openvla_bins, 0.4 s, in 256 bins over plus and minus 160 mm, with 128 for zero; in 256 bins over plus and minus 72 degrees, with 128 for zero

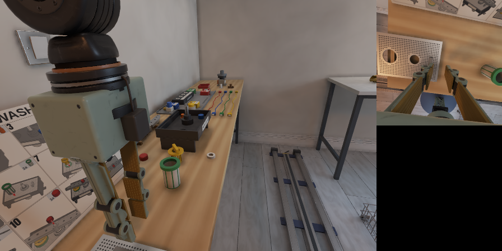R -103 166 332, 7 91 41, 28 -41 87, 36. Base. Camera 1162, -7 -92 -39

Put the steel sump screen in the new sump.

117 141 111 128 128 128 52 128 128 128
